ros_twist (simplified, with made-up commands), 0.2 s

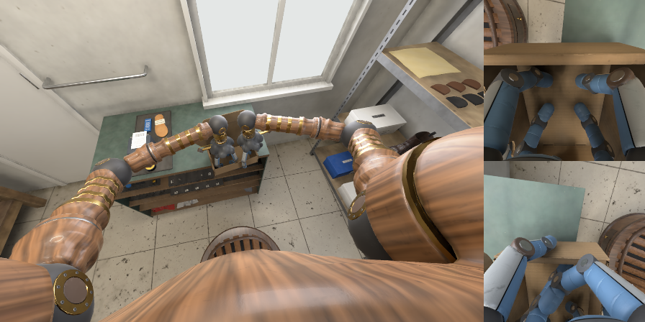R 596 -184 44, 8 -14 -99, -79 60 -15, 109, tips 0 -31 185, -26 0 113, 0 98 179, -5 13 173. L 591 -24 21, 0 -1 -100, 61 79 -1, 55, tips 0 37 179, 38 0 179, 0 -38 179, -37 0 179. Base. Camera 96 -14 841, 49 -11 -87, -22 -98 0

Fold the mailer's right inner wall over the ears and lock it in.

right_twist: {linear: {x: 0.003, y: -0.004, z: -0.002}, angular: {x: -0.02, y: 0.03, z: 0.01}}
right_gripper: {position: 0.094}
right_thumb: {thumb_x: 0.000, thumb_y: 0.000, thumb_z: 0.000}
right_index: {index_x: 0.000, index_y: 0.000, index_z: 0.000}
right_middle: {middle_x: 0.000, middle_y: 0.000, middle_z: 0.000}
right_ring: {ring_x: 0.000, ring_y: 0.000, ring_z: 0.000}
left_twist: {linear: {x: 0.000, y: 0.000, z: 0.000}, angular: {x: 0.00, y: 0.00, z: 0.00}}
left_gripper: {position: 0.064}
left_thumb: {thumb_x: 0.000, thumb_y: 0.000, thumb_z: 0.000}
left_index: {index_x: 0.000, index_y: 0.000, index_z: 0.000}
left_middle: {middle_x: 0.000, middle_y: 0.000, middle_z: 0.000}
left_ring: {ring_x: -0.006, ring_y: 0.002, ring_z: 0.000}
cmd_vel: {linear: {x: 0.000, y: 0.000}, angular: {z: 0.00}}
